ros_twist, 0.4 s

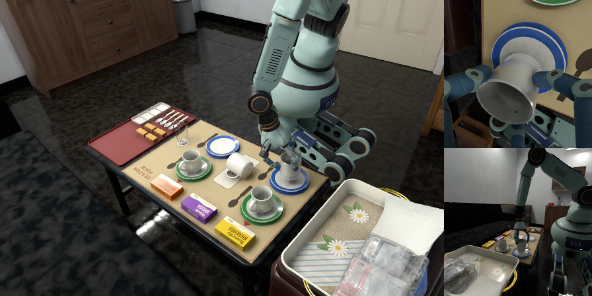R 91 -376 520, 29 18 -94, -92 31 -23, 61, tips 0 -43 146, 23 13 144, -39 22 146. Base. Camera 533 -1086 1240, -57 55 -62, 74 67 -8

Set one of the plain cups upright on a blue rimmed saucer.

twist: {linear: {x: 0.002, y: 0.004, z: -0.050}, angular: {x: -0.04, y: 0.03, z: 0.00}}
gripper: {position: 0.046}
thumb: {thumb_x: 0.000, thumb_y: 0.000, thumb_z: 0.000}
index: {index_x: 0.002, index_y: 0.000, index_z: 0.003}
middle: {middle_x: 0.000, middle_y: 0.000, middle_z: 0.000}
cmd_vel: {linear: {x: 0.000, y: 0.000}, angular: {z: 0.000}}
